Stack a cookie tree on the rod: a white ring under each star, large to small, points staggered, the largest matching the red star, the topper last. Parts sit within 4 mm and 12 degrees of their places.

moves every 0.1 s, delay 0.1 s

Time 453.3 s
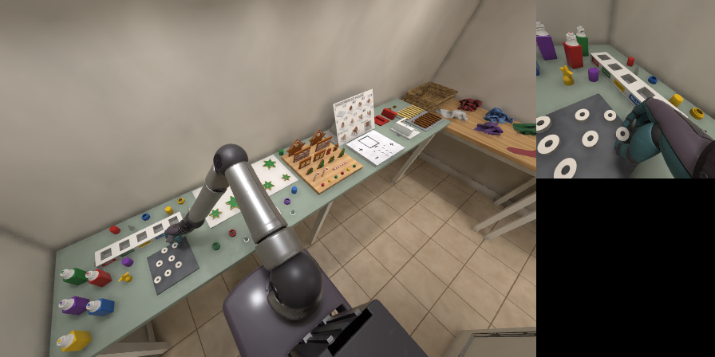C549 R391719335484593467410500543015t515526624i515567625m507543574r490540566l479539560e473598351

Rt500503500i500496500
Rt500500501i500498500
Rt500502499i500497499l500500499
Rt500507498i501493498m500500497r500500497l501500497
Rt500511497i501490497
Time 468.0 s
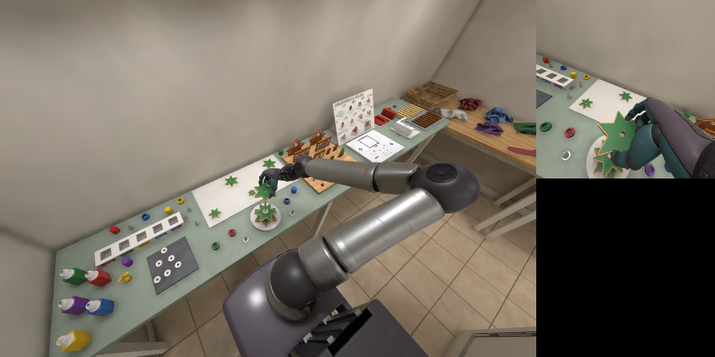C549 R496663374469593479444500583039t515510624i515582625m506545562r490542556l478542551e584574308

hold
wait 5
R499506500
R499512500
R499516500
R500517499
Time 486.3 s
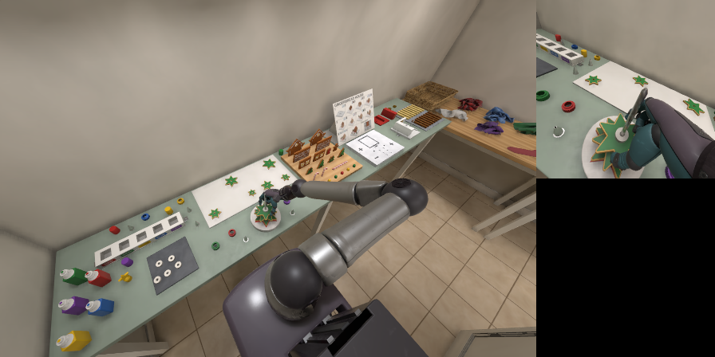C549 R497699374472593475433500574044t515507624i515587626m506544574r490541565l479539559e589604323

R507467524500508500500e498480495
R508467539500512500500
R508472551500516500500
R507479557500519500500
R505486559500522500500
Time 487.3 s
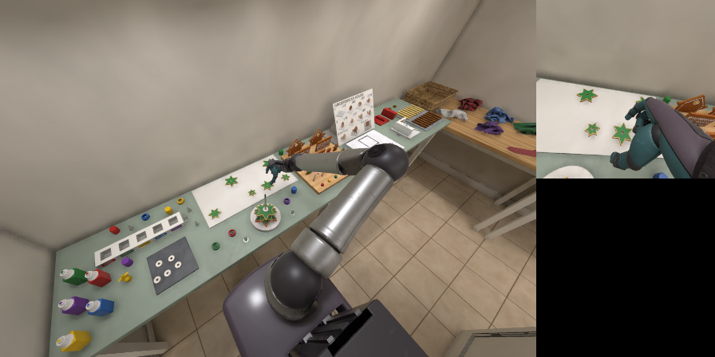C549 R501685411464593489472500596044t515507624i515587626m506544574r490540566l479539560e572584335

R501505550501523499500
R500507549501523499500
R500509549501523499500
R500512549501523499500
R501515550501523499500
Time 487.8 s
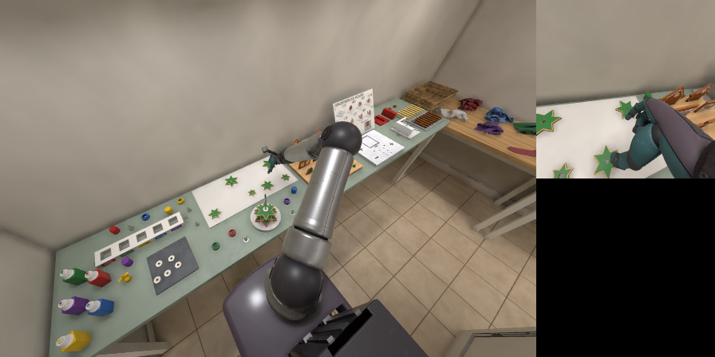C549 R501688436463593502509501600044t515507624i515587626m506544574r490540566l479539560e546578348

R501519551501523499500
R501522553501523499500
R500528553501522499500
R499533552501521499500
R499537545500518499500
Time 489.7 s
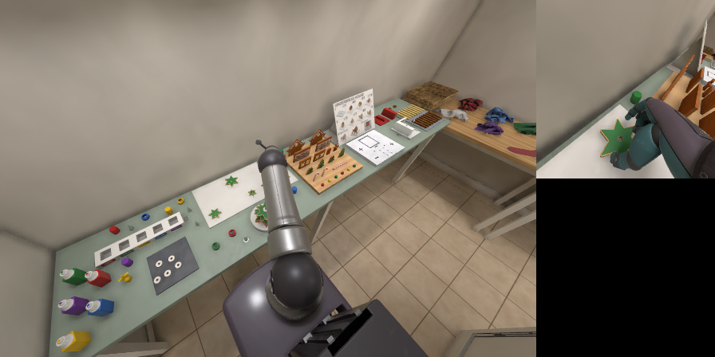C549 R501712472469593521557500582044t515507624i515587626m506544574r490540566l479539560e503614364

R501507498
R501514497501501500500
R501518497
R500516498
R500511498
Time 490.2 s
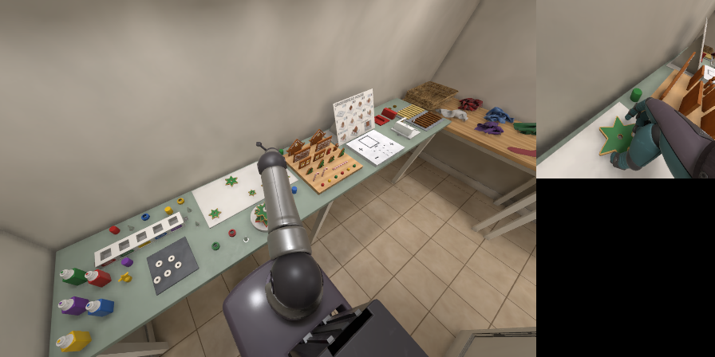C549 R502715471470593521557500582044t515507624i515587626m506544574r490540566l479539560e503617364

R500507498
R500502499
hold
hold
hold
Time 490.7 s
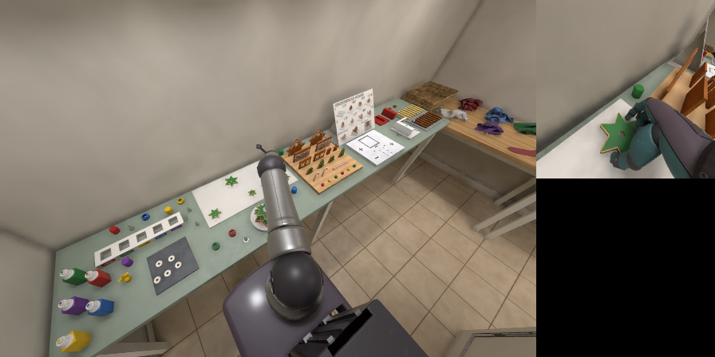C549 R502719471470593522557500582044t515507624i515587626m506544574r490540566l479539560e503620364

Rt500505500i500497500
hold
Ri500497500
Rt500504500i500497500
Rt500504500i500497500
Ri500497500
Rt500501500i500499500
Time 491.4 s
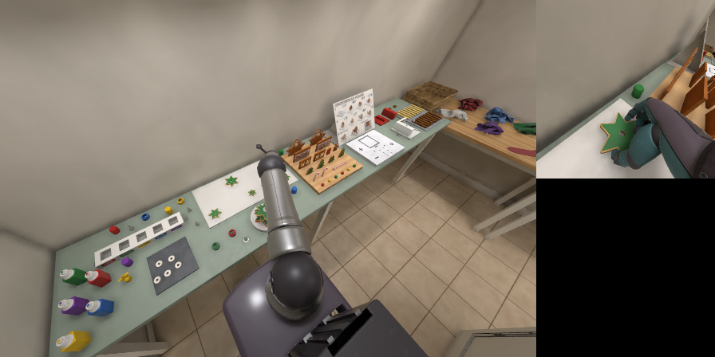C549 R502719471470593522557500582037t515512624i515583626m506544574r490540566l479539560e503620364

Rt500505500i500494500m500500499r500500499l500500499
Rt500510499i501490499m500500497r500500497l501500497
Rt500511499i501489499
R500498498t500513499i501488499m500500497r500500497l501501497
R500491497m500500497r500500497l501500497
R500482494m500500497r500500497l500500498
R499473483500498500500m500500497r500500497l500500498
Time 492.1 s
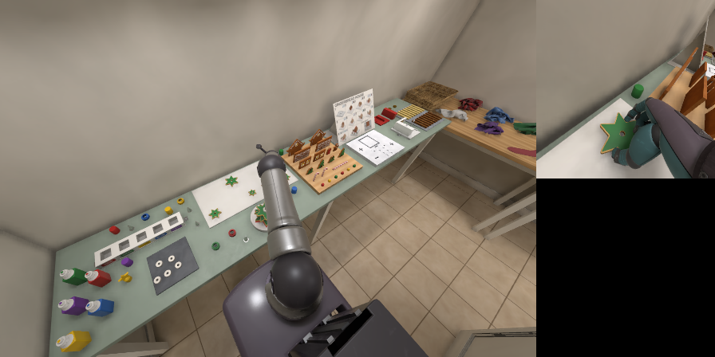C549 R502718471470593521557500582034t515513624i515581626m506544570r490540562l479540556e503619364

R499468469500496500500
R498465456500493500500t501512499m500500497r500501497l500501498
R497462447500491500500
R496461443500489500500m500500497l500501498
R496461442500488500500m500501498r499501499
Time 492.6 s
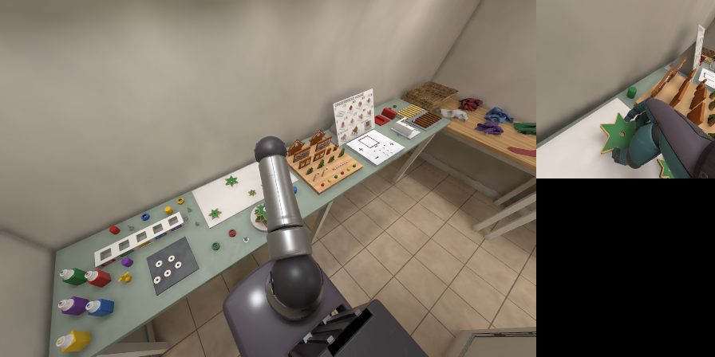C549 R502705458468593520552499585034t515513625i515581626m507544565r490541558l479540553e502596360

R497462442499487500500e523440475
R497462441499486500500
R497462441499485500500r500502499l500501499
R496462441499485500500
R497462442499485500500
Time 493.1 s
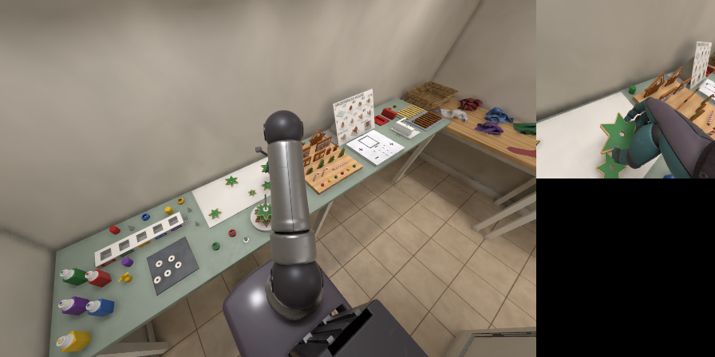C549 R500689433466593514535499594035t515513625i515581626m507545563r490542556l478541551e511570349

R497462442500485501500
R497462442500485501500
R497462441500485501500
R497463441499485500500
R497465440499486500500
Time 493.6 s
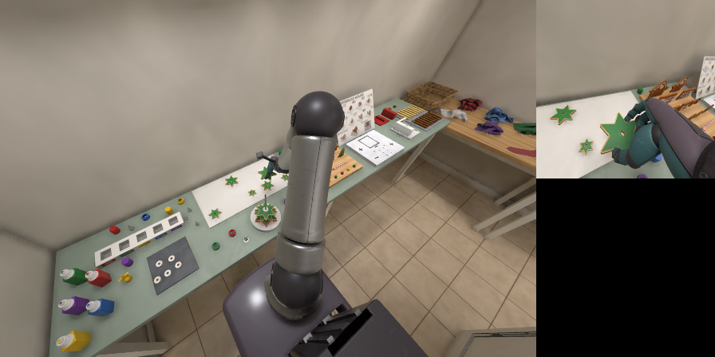C549 R499673408463593506514499599035t515513625i515581626m507545563r490543556l478542551e525552332

R497471438500488500500
R498480437500489500500
R497490442500491500500
R498499451499493500500e499489474
R498503467e495493486
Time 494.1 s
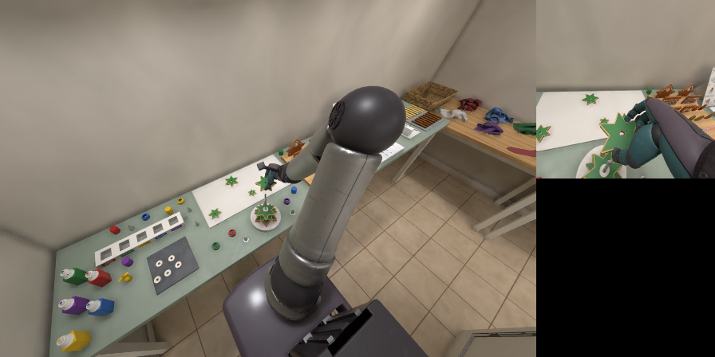C549 R498662385463593500498499600035t515513625i515581626m507545563r490543556l478542551e536541311

R499503482
R500502492
hold
Rt502512499m500500499
R500500499
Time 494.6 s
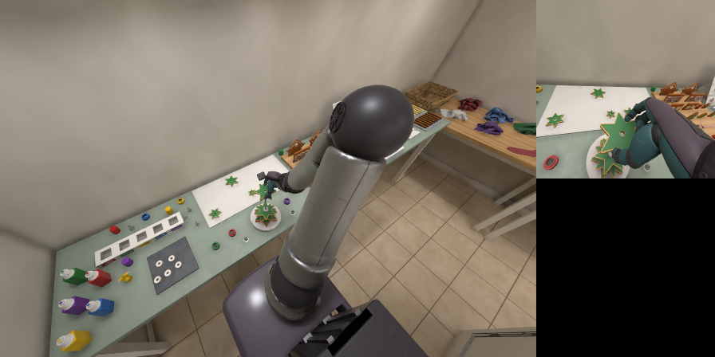C549 R497663373463593497494500600035t515513625i515581626m507545563r490543556l478542551e534539307

R500500499
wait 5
R500500500
hold
hold
hold
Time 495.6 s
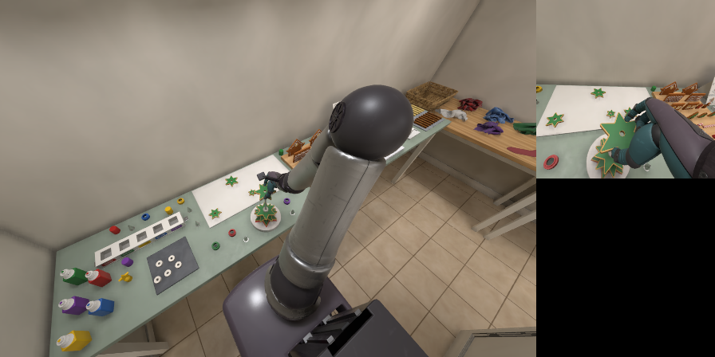C549 R497663374463593497494500600035t516513625i515581626m507545562r490543556l478542551e534539308

R501505499500499500500
R501510499
R501514499
R501515500
R501515499
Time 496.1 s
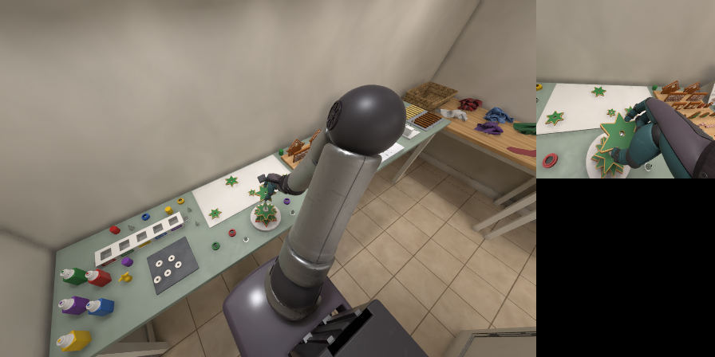C549 R497666373463593497493500600035t516513625i515581626m507545562r490543556l478542551e535540311

R501517499
R501523499t500512498
R500530499
R500539499
R501544499
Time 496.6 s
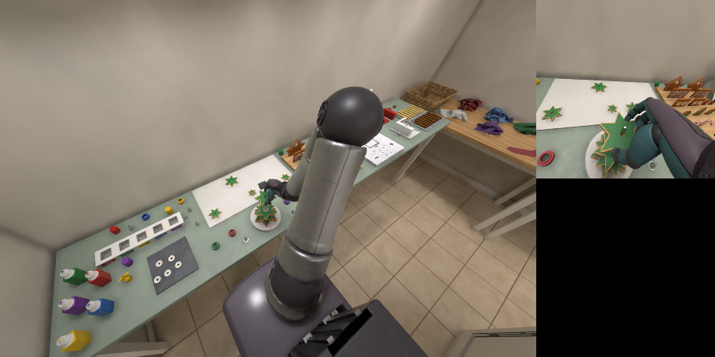C549 R497677373463593497493500600034t516514624i515581626m507545562r490543556l478542551e534545321

R501546499
R501544499
R500536499
R500526499
R500515499
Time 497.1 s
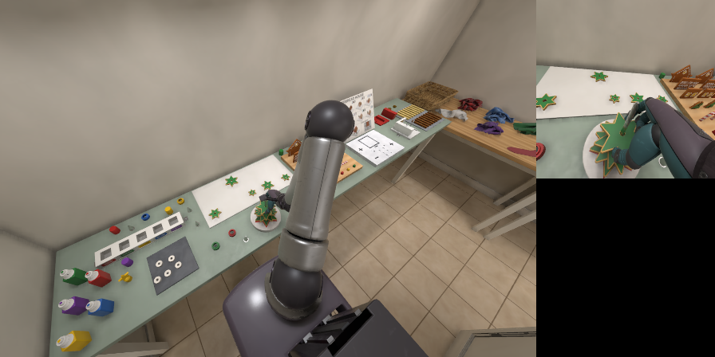C549 R497695373463593497493501600034t515514624i515581626m507545562r490543556l478542551e533560340

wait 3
Rt500509499i501491499
Rt500503500i500497500
Rt500499500i500501500
Rt500497500i500503500
Rt500495500i500505500
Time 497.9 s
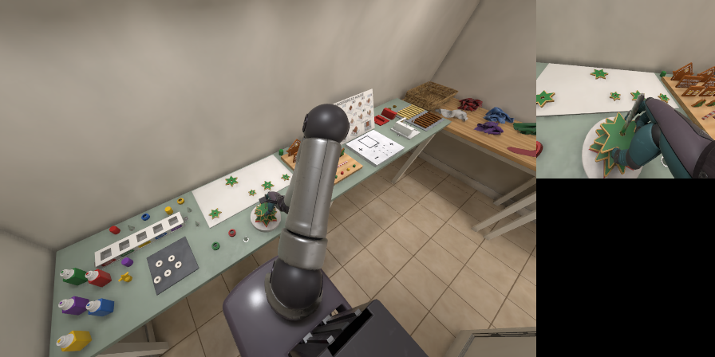C549 R497698373463593497493500600036t515513624i515582626m507545562r490543556l478542551e532564343

Rt500493500i500506500m500499505r500498503l500498504
Rt500495500i500503500m500499506l500499503
R501500499t500498500m500500506r500498506l501498505
R501498499m500500506r500500504l501499502
R503489499500499500500m500500506r500500503l500500502
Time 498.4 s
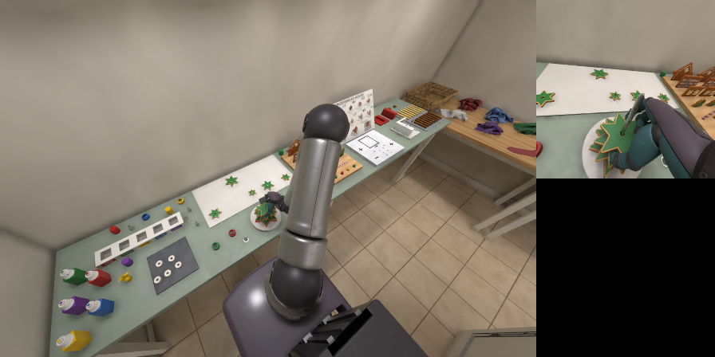C549 R497698373463593497493500600045t515506624i515588626m507544568r490541560l478540554e532564343

R505477500500498500500r500500502l500500502
R507460502500496500500r500500502
R506448503500493501500r500500502
R498441501500491500500r500500502l501500502
R486442495500489500500
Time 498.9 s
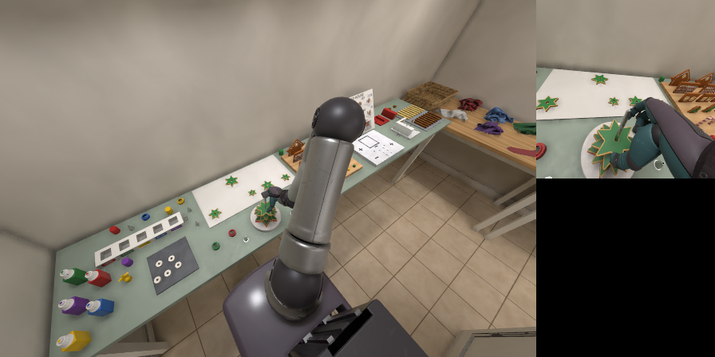C549 R499686374463593495488500599045t515506624i515588626m507544574r490541564l478539557e536554333

R470452485501488499500
R457465476501486500500r500499501
R447479469500485500500
R443489466499484500500
R442497464500483500500
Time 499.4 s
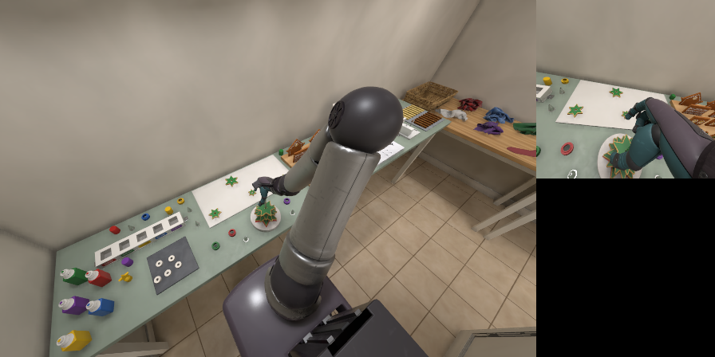C549 R486667368465593489470500595045t515506624i515588626m507544574r490540566l479539559e536542314

R442502463500483501500
R442506462500482501500
R443508462500482501500
R444510462500481500500
R445512462500481500500
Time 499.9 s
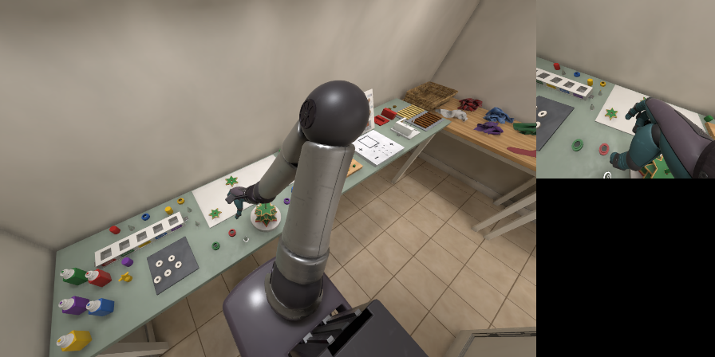C549 R461668352469593480447500585045t515506624i515588626m507544574r490540566l479540559e524541317

R444514462500481500500
R445516462500482501500
R445518462500482501500
R446519463500482500500
R447522463500482500500
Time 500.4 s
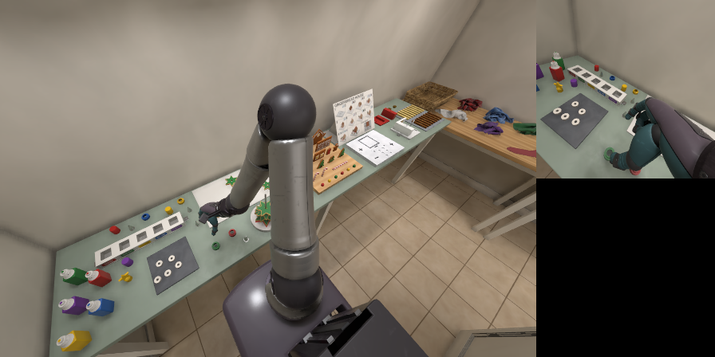C549 R437674335475593472425500567045t515506624i515588626m507544574r490540566l479540559e506547326

R448524463500482500500
R449528463500483501500
R451531464500484501500
R453534466500485500500
R455537467500486500500
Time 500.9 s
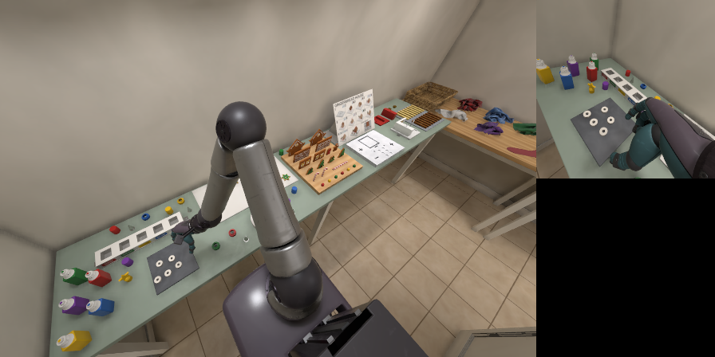C549 R415686319483593467411500545045t515506624i515588626m507544574r490540566l479540559e485558332

R457541469500488500500
R461544471500489501500
R468543476500491501500e458544498
R477538482501493501500e466540497
R486526488e478527497
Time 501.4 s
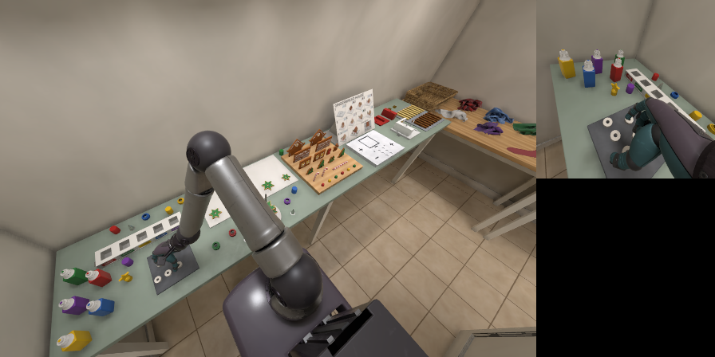C549 R397704306490593464404501527045t515506624i515588626m507544574r490540566l479540559e465577334

R494515494500498500500e488517499
R498506498500499500500e495508500
hold
hold
hold
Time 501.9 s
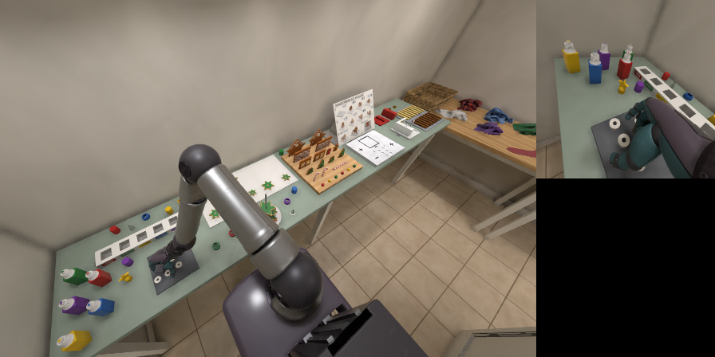C549 R393711303492593464403500523045t515506624i515588626m507544574r490540566l479540559e459584334

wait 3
R502499500
R503499500
hold
R502499500
hold
hold
R501502503t500512500i500490499
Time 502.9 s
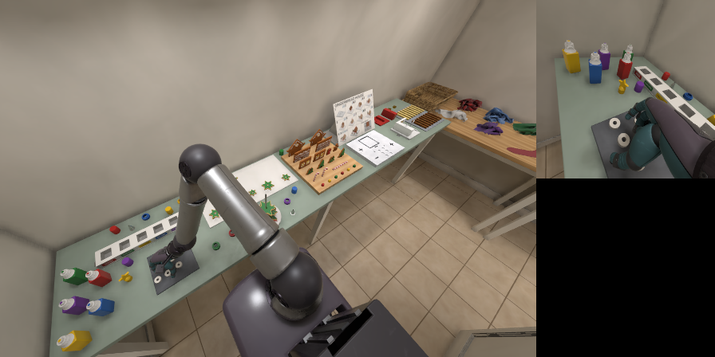C549 R393711303492593464403500523045t515506624i515588626m507544574r490540566l479540559e459584334

R502505505
R502509506t500511500i500489500
R502511505t500501500i500498500
R502512503t500504500i501494500m500500498r500500498l500500499
R502512502500500501500t500502500i500497500m500500501r500501500l500500501
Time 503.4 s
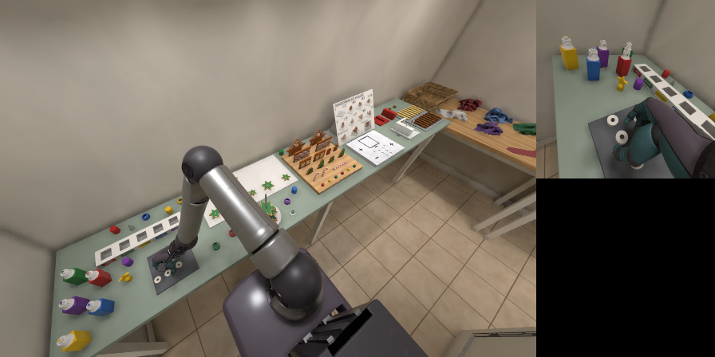C549 R394715305492593464403500523028t515517624i515576625m507544574r490540566l479540559e459587336

R502511501t500499500i500500501m500500501r500500501
R502509501t500504500i500496500m500500501r500500501l500499500
R501505500t500499500i500499500l500499500
Rt500505499i500494499m500500499r500500499l500500499
Rt500501500i500501500m499500500l501500500
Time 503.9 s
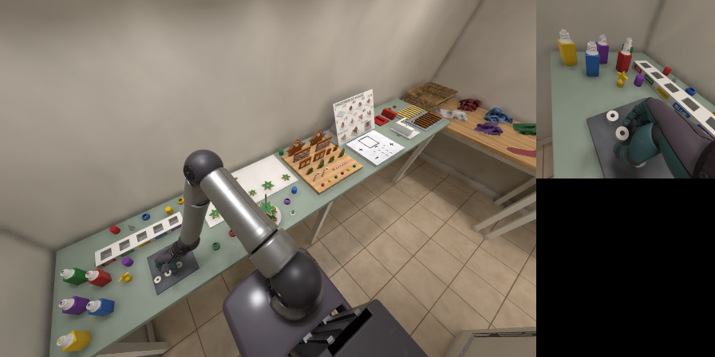C549 R394719306491593464403500523023t515520624i515572626m507544574r490540566l478539559e458592337

hold
Rm500500501l500500501
Rt500499500
Rt500505500i500495500
Rr500500501
Rt500505500i500495500
Rt500504500i500495500
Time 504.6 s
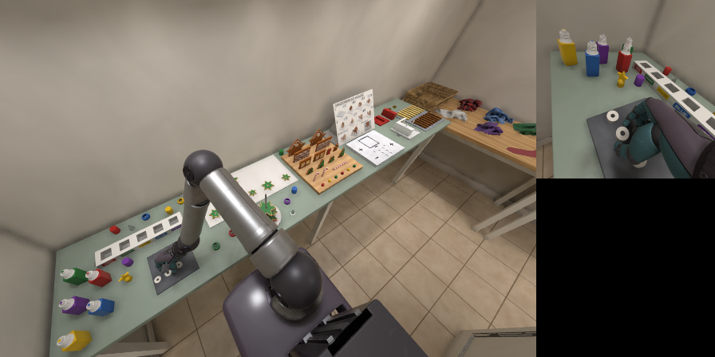C549 R394719306491593464403500523017t515525624i516569626m506544575r490540566l478539560e458592337

Rt500504500i500495500
Rt500504500i500494500
Rt500503499i500496499m500500499r500500499l500500499
Rt501507498i501493497m500500497r500500498l501500498
Rt501511497i502489496r500500497l501500497
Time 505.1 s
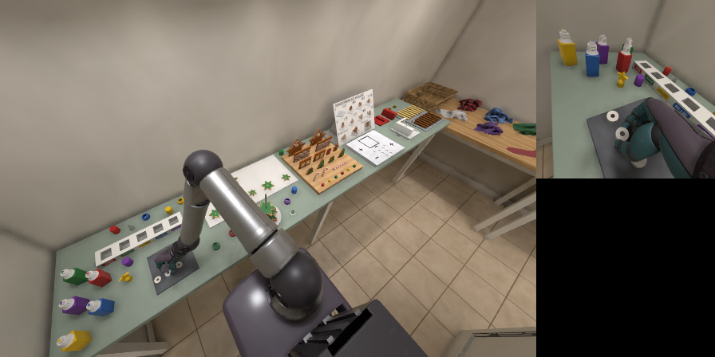C549 R394719306491593464403500523012t515528625i515565626m506544575r490540566l478539560e458592337

Ri501490497m500500497r500500497
R501494500t500512497m500500497r500500497l501500497
R501484500t500511497m500500497r500500497
R506476503m500500497r500500497l501500498
R514474507500501500500i502489497m500500497r500500497l500500498
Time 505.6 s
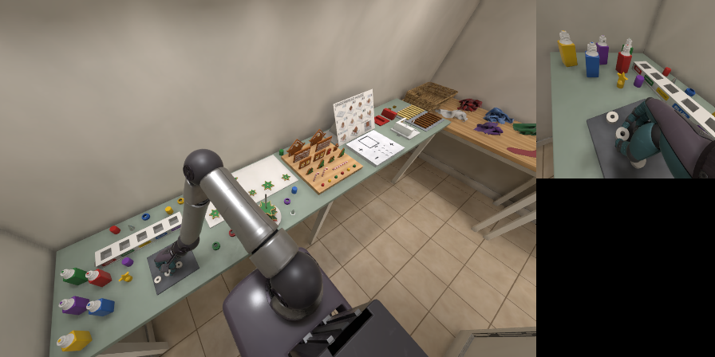C549 R394718306491593464403500523010t515529624i515564625m507544570r490540562l479539556e459590337

R526473515500503500500
R538472523500505500500m500500497r500501497l500500498
R547470529500506500500
R552470532500507500500m500500497l500501498
R554469533500507500500
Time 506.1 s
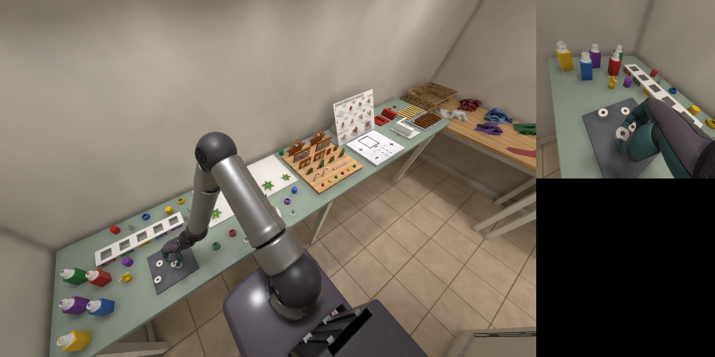C549 R405705313489593465404500528010t515529624i516564625m507544565r491540558l479539553e471578340

R555470533499508500500m500501498r499501499l500501499
R555470533499509500500
R555471533500510500500e566474501
R555471534500510500500r500502499l500501500e568475496
R555471533500510500500e573479492
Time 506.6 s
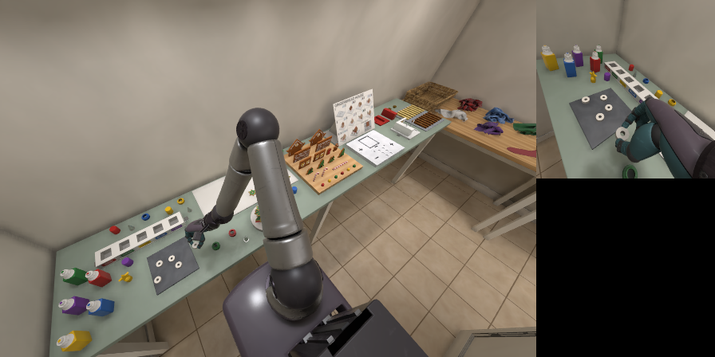C549 R427692328485593466408499540011t515529624i516564625m507545563r490541556l479540551e497566344

R554472533500510500500e579484490
R552473532500510499500e584491487
R551473532500510500500e579493480
R550474532500510500500e552482469
R550474531500510500500e519470460
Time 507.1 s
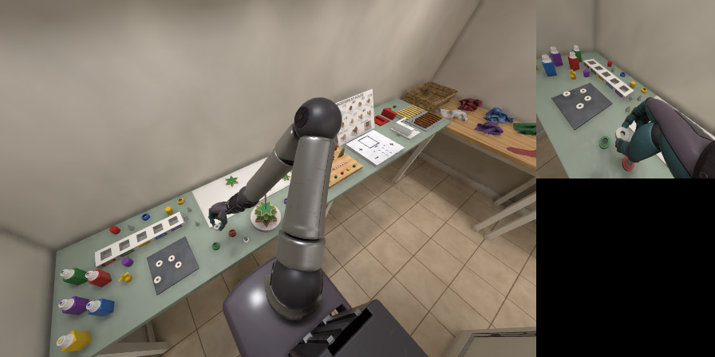C549 R449680342480593469416500554011t515529624i516564625m507545563r490543556l478541551e530558339

R551474530499510499500e498464456
R553474531499509499500
R555475533499509500500
R557476534500509500500
R557479535500508500500
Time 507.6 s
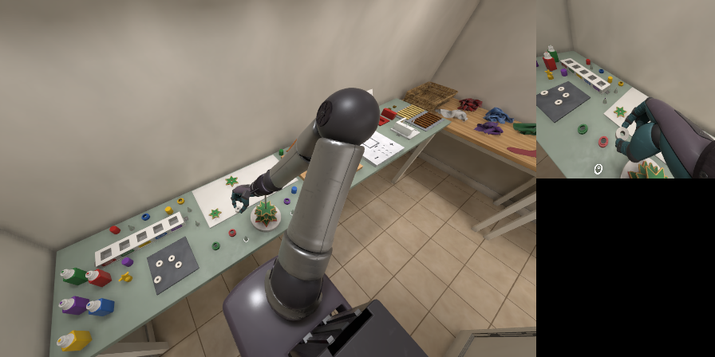C549 R471669357476593472424500565010t515529624i516564625m507545563r490543556l478541551e534546322

R556483534500507500500e505495488
R550489530500506500500e509501496
R542495525e510504502
R528499516e507504504
R515501509500501499500e505503504
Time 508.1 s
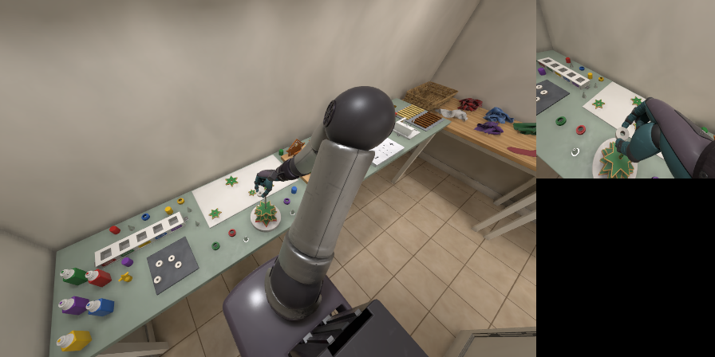C549 R493663371472593475431499573010t515529624i516564625m507545563r490543556l478541551e535544317

hold
R502500501
hold
hold
hold
hold
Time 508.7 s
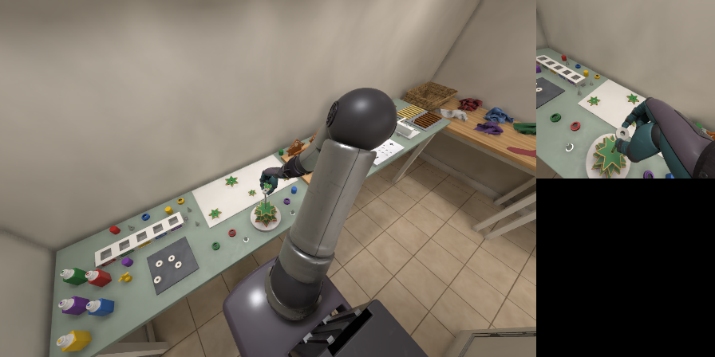C549 R497663374473593475432500573010t515529624i516564625m507545563r490543556l478541551e537544318

hold
R499500498
hold
R499500498
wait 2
R500501499
R500506499
R501512499
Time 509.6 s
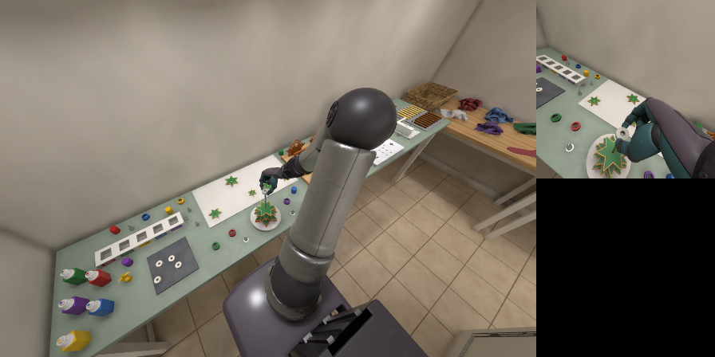C549 R497663374473593475432500573010t515529624i516564625m507545563r490543556l478541551e537544318

R501515499
R501517499
R500518499
R500522499
R500531499
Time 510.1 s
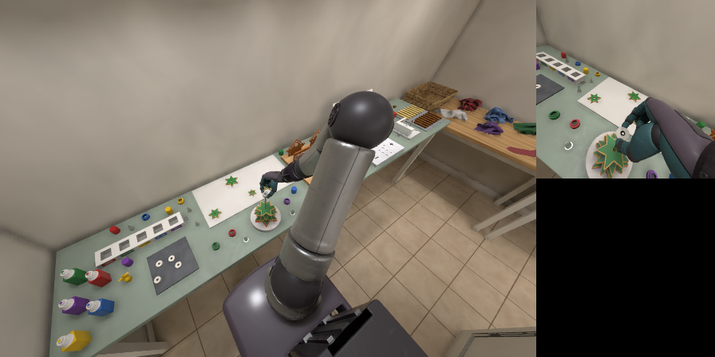C549 R497670374473593475432500573010t515529624i516564625m507545563r490543556l478541551e539548323

R500541499e523531527
R500548499e528538530
R501549499e529542529
R501542498
R500531498
